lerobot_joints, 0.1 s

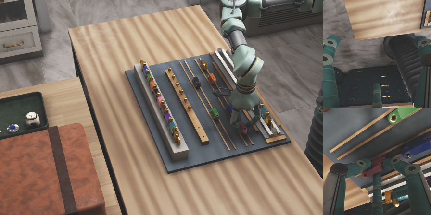R joints 85 40 -95 100 -126 99 23, 504 -205 929, 0 0 -100, -99 -13 0, 28, tips 0 -22 146, 19 11 146, -19 11 147. L joints 112 30 -92 88 -114 123 -74, 520 153 1175, 0 0 -100, 0 -100 0, 142, tips 0 82 147, 71 -41 147, -71 -41 147. Torso joints 411. Base. Camera 1487 592 2136, -46 -57 -67, -77 64 -2
{"right_j1.pos": 85.0, "right_j2.pos": 40.3, "right_j3.pos": -95.0, "right_j4.pos": 100.2, "right_j5.pos": -125.8, "right_j6.pos": 99.0, "right_j7.pos": 22.7, "right_grip.pos": 20, "right_thumb_x.pos": 0.0, "right_thumb_y.pos": -22.3, "right_thumb_z.pos": 146.4, "right_index_x.pos": 18.8, "right_index_y.pos": 11.2, "right_index_z.pos": 146.4, "right_middle_x.pos": -19.0, "right_middle_y.pos": 11.3, "right_middle_z.pos": 146.6, "left_j1.pos": 112.0, "left_j2.pos": 29.8, "left_j3.pos": -92.1, "left_j4.pos": 87.6, "left_j5.pos": -114.3, "left_j6.pos": 123.5, "left_j7.pos": -74.0, "left_grip.pos": 100, "left_thumb_x.pos": 0.0, "left_thumb_y.pos": 82.0, "left_thumb_z.pos": 146.6, "left_index_x.pos": 71.1, "left_index_y.pos": -41.1, "left_index_z.pos": 146.5, "left_middle_x.pos": -71.1, "left_middle_y.pos": -41.0, "left_middle_z.pos": 146.5, "t1.pos": 411.0, "forward.pos": 0.0, "left.pos": 0.0, "turn_left.pos": 0.0}

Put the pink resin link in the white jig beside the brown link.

{"right_j1.pos": 84.5, "right_j2.pos": 40.3, "right_j3.pos": -95.1, "right_j4.pos": 100.1, "right_j5.pos": -126.1, "right_j6.pos": 98.6, "right_j7.pos": 23.0, "right_grip.pos": 20, "right_thumb_x.pos": 0.0, "right_thumb_y.pos": -21.5, "right_thumb_z.pos": 146.2, "right_index_x.pos": 18.2, "right_index_y.pos": 10.4, "right_index_z.pos": 146.8, "right_middle_x.pos": -18.8, "right_middle_y.pos": 11.5, "right_middle_z.pos": 146.7, "left_j1.pos": 112.0, "left_j2.pos": 29.9, "left_j3.pos": -92.1, "left_j4.pos": 87.6, "left_j5.pos": -114.3, "left_j6.pos": 123.5, "left_j7.pos": -74.0, "left_grip.pos": 100, "left_thumb_x.pos": 0.0, "left_thumb_y.pos": 82.0, "left_thumb_z.pos": 146.6, "left_index_x.pos": 71.1, "left_index_y.pos": -41.1, "left_index_z.pos": 146.5, "left_middle_x.pos": -71.1, "left_middle_y.pos": -41.0, "left_middle_z.pos": 146.5, "t1.pos": 411.0, "forward.pos": 0.0, "left.pos": 0.0, "turn_left.pos": 0.0}
